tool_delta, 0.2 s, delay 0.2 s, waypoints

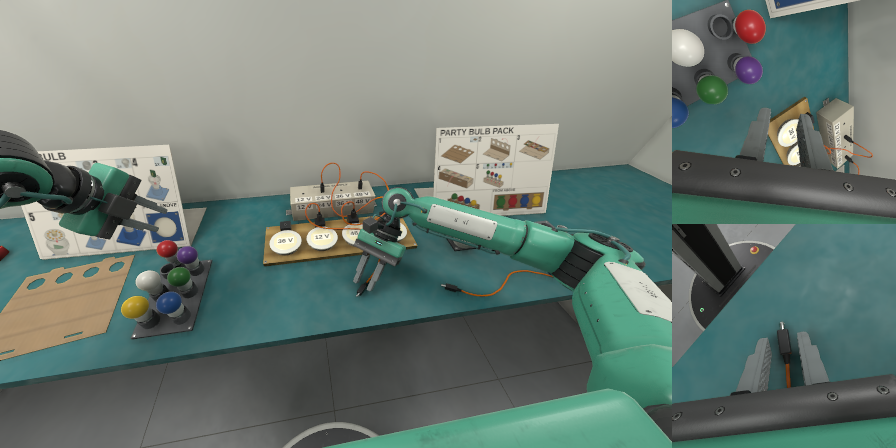R 71 512 344, -37 77 -52, -82 0 57, 28. L -365 320 365, 16 84 52, 31 -54 78, 28. Base. Camera 540, 0 68 74, 100 0 0

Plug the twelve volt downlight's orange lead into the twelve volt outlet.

R498500514500501501500 L500500500 B500500500
